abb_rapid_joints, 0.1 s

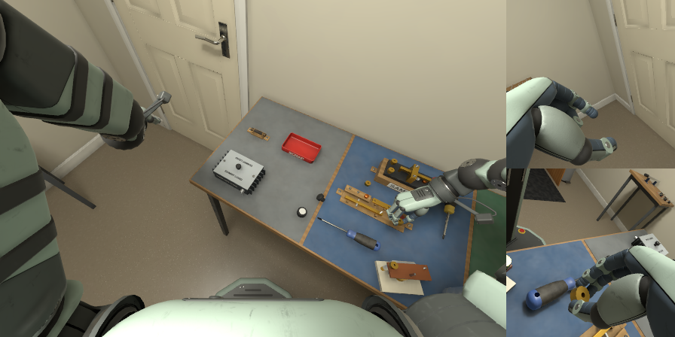R joints 131 49 -18 94 -8 -57 -121, 327 -404 145, -25 1 -97, 6 100 -1, 12, tips 12 26 104, 20 50 105, 5 49 105, -8 36 47. L joints 151 -7 -1 127 20 27 70, 540 262 329, 53 -19 -83, -56 -81 -18, 18, tips 13 -18 105, 13 -61 106, 6 -37 62, -9 -34 55. Torso joints 830. Base. Head 0 58. Camera 123 -2 747, 53 0 -85, 0 -100 0
T_ROB_R: MoveAbsJ [131.3,48.8,-18.2,93.8,-8.3,-57.3,-121.4], vmax, fine, tool0;
T_ROB_R: g_MoveTo 11.7;
T_ROB_R: Set_thumb [12.4,25.6,104.3];
T_ROB_R: Set_index [19.6,50.4,105.3];
T_ROB_R: Set_middle [4.8,49.5,105.4];
T_ROB_R: Set_ring [-8.2,35.7,47.1];
T_ROB_L: MoveAbsJ [151.0,-6.5,-0.7,127.4,20.3,26.7,69.7], vmax, fine, tool0;
T_ROB_L: g_MoveTo 17.9;
T_ROB_L: Set_thumb [12.8,-18.3,104.5];
T_ROB_L: Set_index [12.6,-60.6,105.5];
T_ROB_L: Set_middle [5.5,-36.9,61.9];
T_ROB_L: Set_ring [-8.5,-33.9,55.3];
Set_torso [830.2];
Set_base [0.0,0.0,0.0];
Set_head [0.0,58.1];

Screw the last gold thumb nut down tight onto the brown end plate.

T_ROB_R: MoveAbsJ [139.7,50.4,-32.2,98.4,-10.8,-55.6,-129.5], vmax, fine, tool0;
T_ROB_R: g_MoveTo 0.0;
T_ROB_R: Set_thumb [13.4,38.7,100.3];
T_ROB_R: Set_index [18.3,43.4,103.1];
T_ROB_R: Set_middle [4.7,42.7,102.6];
T_ROB_R: Set_ring [-8.1,34.9,47.9];
T_ROB_L: MoveAbsJ [150.9,-6.5,-0.7,127.3,20.3,26.6,69.7], vmax, fine, tool0;
T_ROB_L: g_MoveTo 18.0;
T_ROB_L: Set_thumb [12.6,-18.5,104.7];
T_ROB_L: Set_index [12.3,-61.1,105.4];
T_ROB_L: Set_middle [5.5,-37.0,62.1];
T_ROB_L: Set_ring [-8.5,-33.9,55.4];
Set_head [-0.1,57.9];
